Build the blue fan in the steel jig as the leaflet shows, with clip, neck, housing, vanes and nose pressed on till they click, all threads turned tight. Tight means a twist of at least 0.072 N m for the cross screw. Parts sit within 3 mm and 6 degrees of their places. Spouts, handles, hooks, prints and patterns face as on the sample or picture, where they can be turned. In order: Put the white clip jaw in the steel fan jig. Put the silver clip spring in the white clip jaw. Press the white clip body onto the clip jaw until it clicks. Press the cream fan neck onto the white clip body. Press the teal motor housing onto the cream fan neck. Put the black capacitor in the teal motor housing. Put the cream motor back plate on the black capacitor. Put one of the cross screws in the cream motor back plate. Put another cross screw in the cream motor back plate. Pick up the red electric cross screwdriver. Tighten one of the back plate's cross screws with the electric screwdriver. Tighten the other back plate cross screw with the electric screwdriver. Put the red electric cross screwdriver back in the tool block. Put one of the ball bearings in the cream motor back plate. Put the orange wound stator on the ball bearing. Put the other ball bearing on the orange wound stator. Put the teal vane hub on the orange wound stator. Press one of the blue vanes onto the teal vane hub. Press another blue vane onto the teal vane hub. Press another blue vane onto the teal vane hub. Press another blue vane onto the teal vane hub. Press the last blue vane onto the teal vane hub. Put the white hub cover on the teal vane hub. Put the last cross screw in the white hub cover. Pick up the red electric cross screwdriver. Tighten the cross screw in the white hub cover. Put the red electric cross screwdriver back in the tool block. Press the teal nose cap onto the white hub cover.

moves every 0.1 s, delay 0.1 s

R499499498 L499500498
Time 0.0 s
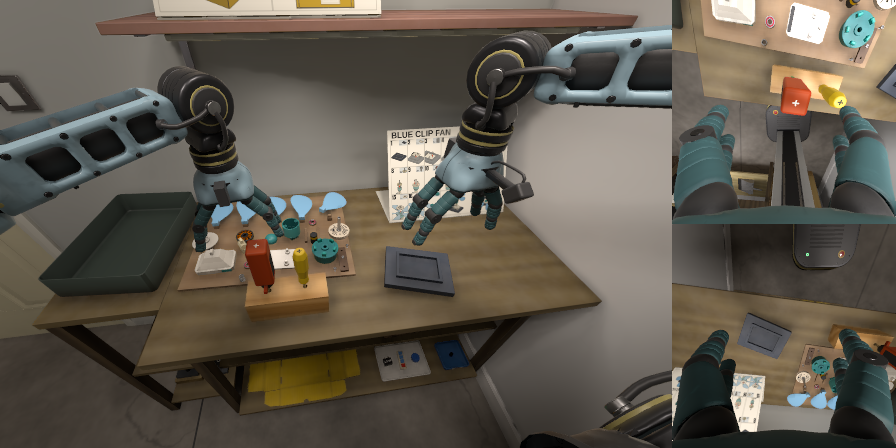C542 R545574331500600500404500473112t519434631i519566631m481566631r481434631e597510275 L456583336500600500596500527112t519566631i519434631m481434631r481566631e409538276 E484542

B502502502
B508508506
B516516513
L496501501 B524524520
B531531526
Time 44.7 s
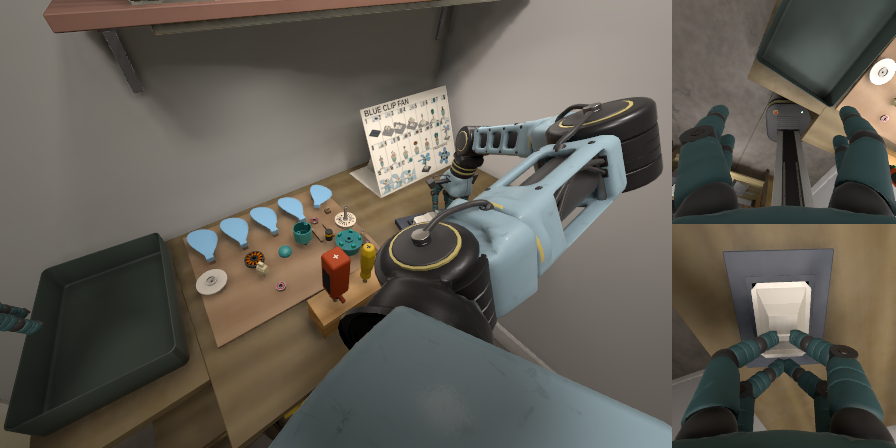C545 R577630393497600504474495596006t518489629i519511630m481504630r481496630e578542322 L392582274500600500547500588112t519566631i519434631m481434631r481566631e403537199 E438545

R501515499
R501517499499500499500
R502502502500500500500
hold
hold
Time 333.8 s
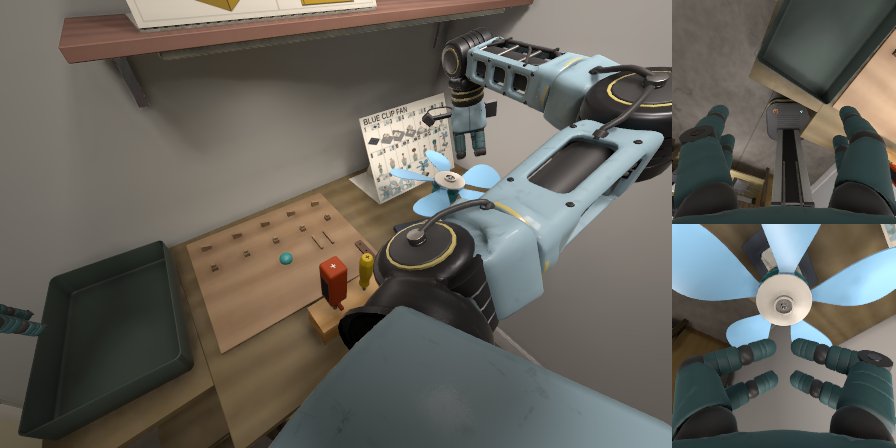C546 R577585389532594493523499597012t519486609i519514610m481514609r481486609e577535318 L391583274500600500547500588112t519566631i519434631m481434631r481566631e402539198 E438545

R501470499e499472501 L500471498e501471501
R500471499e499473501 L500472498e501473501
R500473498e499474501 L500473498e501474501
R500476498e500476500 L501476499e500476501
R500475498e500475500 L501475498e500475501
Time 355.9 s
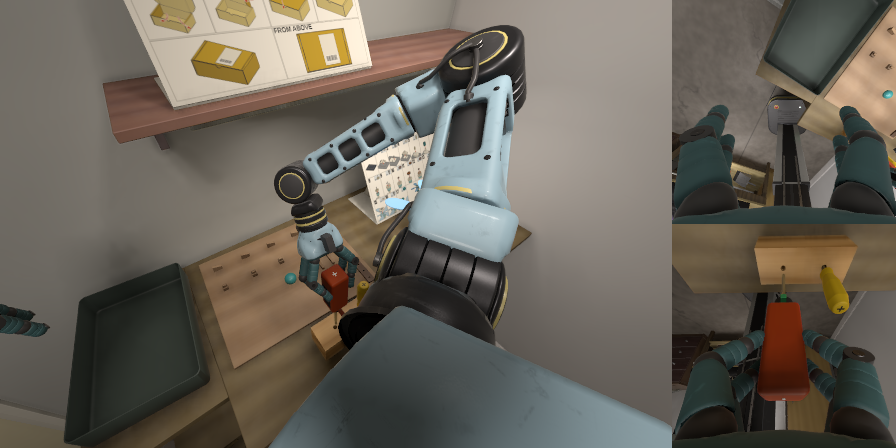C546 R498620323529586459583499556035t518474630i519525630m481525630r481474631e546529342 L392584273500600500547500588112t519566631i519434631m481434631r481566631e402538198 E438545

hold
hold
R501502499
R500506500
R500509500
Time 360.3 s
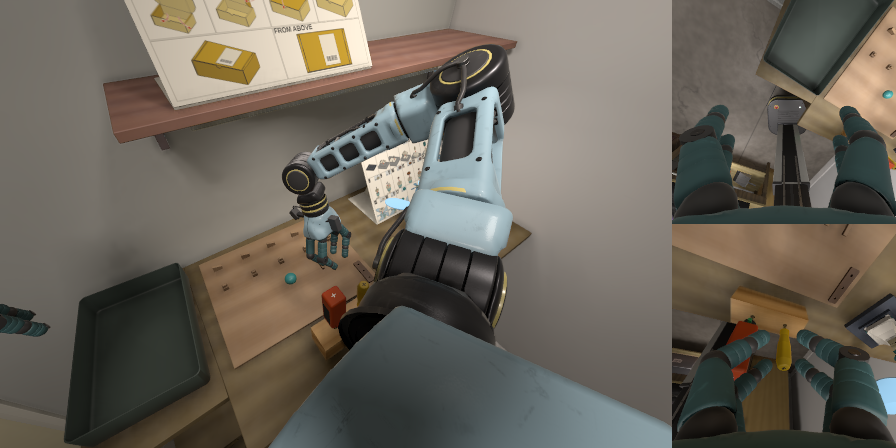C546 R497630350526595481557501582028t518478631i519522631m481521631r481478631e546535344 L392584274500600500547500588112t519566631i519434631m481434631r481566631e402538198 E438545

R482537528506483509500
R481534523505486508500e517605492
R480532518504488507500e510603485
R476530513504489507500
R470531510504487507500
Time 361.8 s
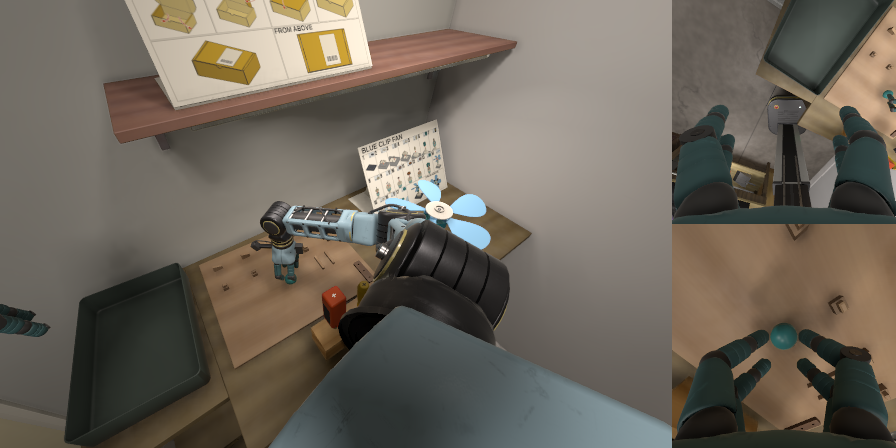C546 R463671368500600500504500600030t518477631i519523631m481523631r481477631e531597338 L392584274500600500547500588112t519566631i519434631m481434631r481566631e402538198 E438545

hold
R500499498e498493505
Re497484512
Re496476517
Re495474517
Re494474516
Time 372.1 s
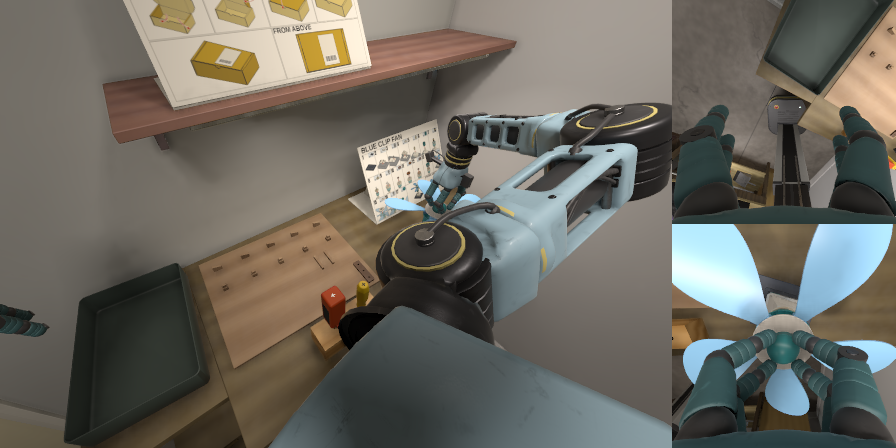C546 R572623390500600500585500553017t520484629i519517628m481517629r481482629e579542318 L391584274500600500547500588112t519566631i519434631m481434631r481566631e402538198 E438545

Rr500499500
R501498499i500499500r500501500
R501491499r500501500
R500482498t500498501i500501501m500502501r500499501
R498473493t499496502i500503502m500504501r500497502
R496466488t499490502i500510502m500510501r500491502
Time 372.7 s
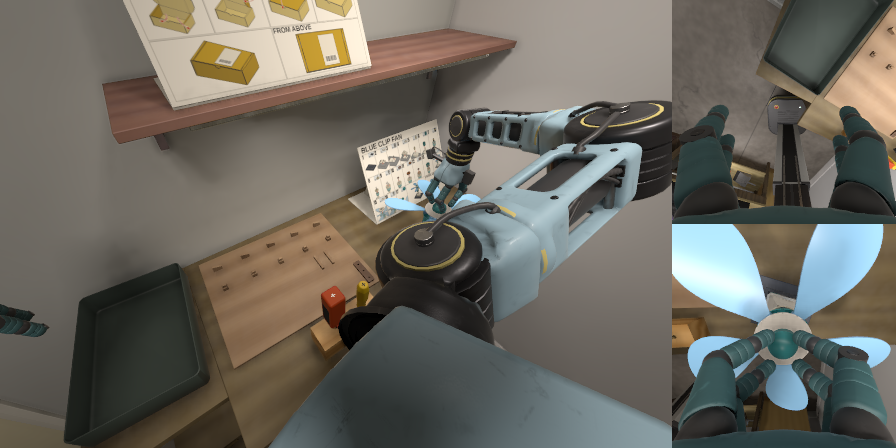C546 R572620390500600500585500553018t520483629i519517629m481517630r481482629e579541318 L391584273500600500547500588112t519566631i519434631m481434631r481566631e402538198 E438545

R493461482t499479502i500521502m500521501r500479502
R491461479t499475501i500526501m500525501r500475501
R492466481t500481500
R494475486m500512500
R497486492
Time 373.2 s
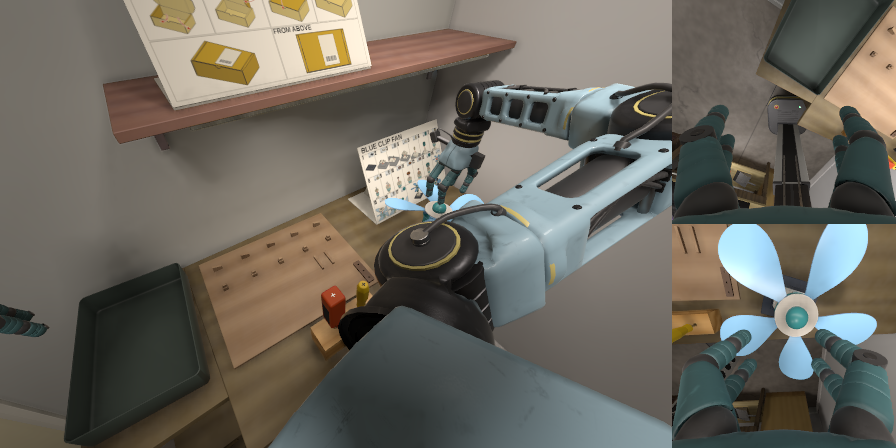C546 R569604384501600500585499553069t519457631i519542631m481542631r481458631e582534310 L391584274500600500547500588112t519566631i519434631m481434631r481566631e402538198 E438545

R499494496i500502500
Rt500499500
Rr500499500
hold
hold
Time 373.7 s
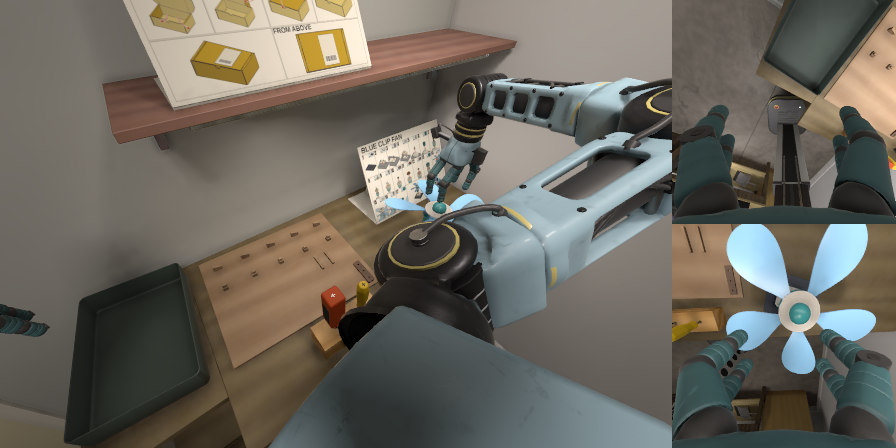C546 R569602382500600500585500553075t519455631i519545631m481545631r481455631e582533308 L391584274500600500547500588112t519566631i519434631m481434631r481566631e402538198 E438545

hold
hold
hold
hold
hold
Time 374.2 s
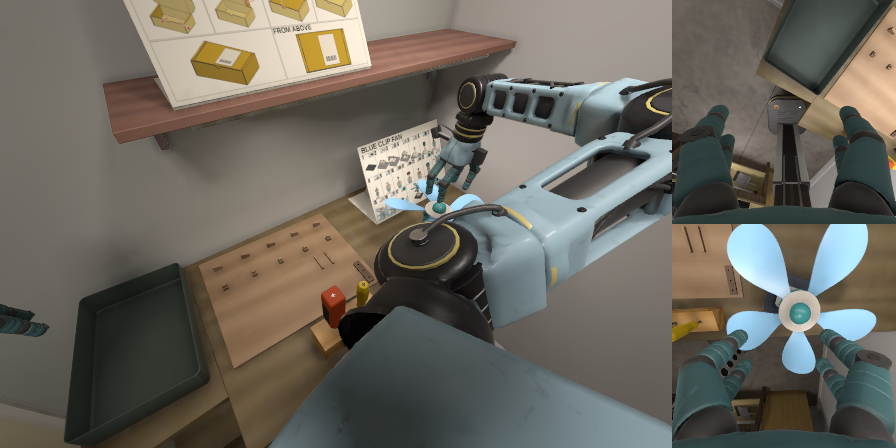C546 R569602382500600500585500553075t519454631i519545631m481545631r481455631e582533308 L391584274500600500547500588112t519566631i519434631m481434631r481566631e402538198 E438545

done
